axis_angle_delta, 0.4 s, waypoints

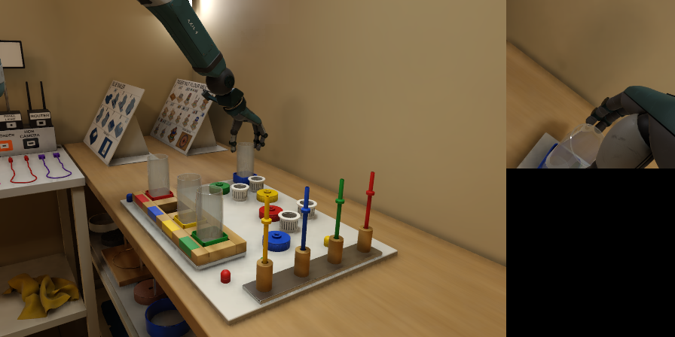R 755 177 130, 0 15 -99, 100 2 0, 66, tips 15 6 124, 21 87 126, 4 88 125. Base. Camera 137 -797 418, 53 80 -30, 84 -55 2

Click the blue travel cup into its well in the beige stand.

position: 0.0 0.0 0.0; rotation: 0.76 -0.47 0.44 0.1; gripper: 5.6; thumb: 0.0 0.6 0.0; index: 0.0 -0.4 0.0; middle: 0.1 -0.5 0.0
base: 0.0 0.0 0.0
